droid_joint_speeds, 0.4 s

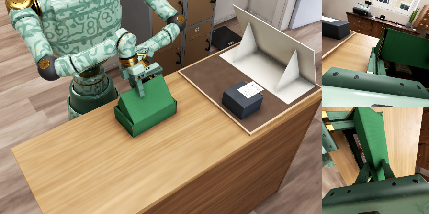R joints 75 8 -63 87 93 -127 16, 549 -11 139, 34 2 -94, 94 4 34, 36. L joints 55 31 -87 112 4 -101 124, 542 107 84, 98 5 -21, 6 -100 1, 2. Torso joints 348. Base. Camera 1380 -480 1052, -57 39 -72, 57 82 0

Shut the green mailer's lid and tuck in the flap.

[0.00, 0.00, 0.00, 0.00, 0.00, 0.00, 0.00, 0.68, -0.12, 0.03, 0.04, 0.23, 0.00, -0.20, -0.05, 0.84, 0.000, 0.000, 0.000, 0.000]
